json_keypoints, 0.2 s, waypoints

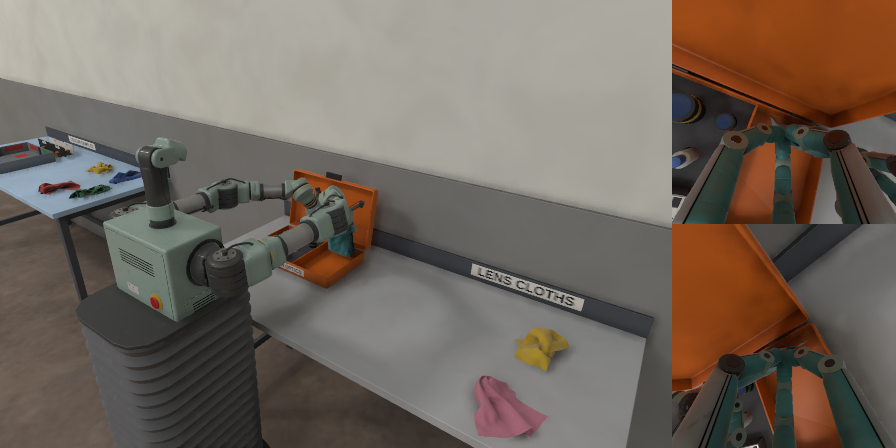R 777 -93 163, 61 8 -79, -71 -41 -58, 0, tips 0 -10 145, 6 2 143, -5 3 143. L 779 14 161, 60 -10 -79, 61 -57 54, 0, tips 0 10 145, 6 -4 143, -4 -4 142. Base. Camera -578 -988 966, 74 52 -43, 58 -81 1
{"right": {"points": [704.3, -101.6, 257.9, 784.1, -88.5, 168.7, 770.0, -96.6, 157.1], "thumb": [0.0, -10.2, 144.8], "index": [5.7, 1.7, 142.6], "middle": [-4.7, 3.2, 143.1]}, "left": {"points": [706.7, 25.7, 256.2, 785.4, 8.0, 166.7, 773.1, 19.5, 155.9], "thumb": [0.0, 10.3, 144.8], "index": [6.4, -4.0, 142.9], "middle": [-4.4, -4.0, 142.2]}, "base": [0.0, 0.0, 0.000]}

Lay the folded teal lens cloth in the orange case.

{"right": {"points": [698.1, -101.1, 223.4, 777.2, -87.3, 133.6, 763.0, -95.4, 122.1], "thumb": [0.0, 0.8, 138.3], "index": [-7.4, -4.1, 134.3], "middle": [8.1, -4.8, 134.6]}, "left": {"points": [697.2, 27.1, 219.1, 778.2, 9.1, 131.9, 766.3, 20.6, 120.7], "thumb": [0.0, -2.5, 137.7], "index": [-6.7, 4.0, 134.4], "middle": [6.4, 3.3, 134.7]}, "base": [-0.1, -0.3, 0.000]}
